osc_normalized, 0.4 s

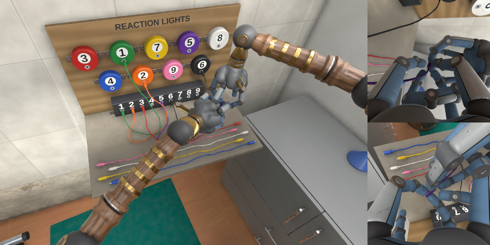R 729 -215 161, -11 16 -98, 84 54 0, 6, tips 0 -16 161, 116 0 176, 0 10 162, -116 0 177. L 707 -187 175, 52 -78 -34, 72 19 66, 25, tips 0 23 178, 21 0 178, 0 -22 178, -23 0 178. Base. Camera 169 184 821, 60 -24 -77, -33 -94 4

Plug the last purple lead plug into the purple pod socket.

[0.000, 0.000, 0.000, 0.000, 0.000, 0.000, 1.00, 0.000, 0.000, 0.000, 0.000, 0.000, 0.000, 0.000, 0.000, 0.000, 0.000, 0.000, 0.000, 0.003, -0.005, 0.001, 0.000, 0.000, 0.000, 0.83, 0.000, -0.023, 0.002, -0.017, 0.000, 0.008, 0.000, 0.020, 0.008, 0.017, 0.000, 0.008, 0.000, 0.000, 0.000]
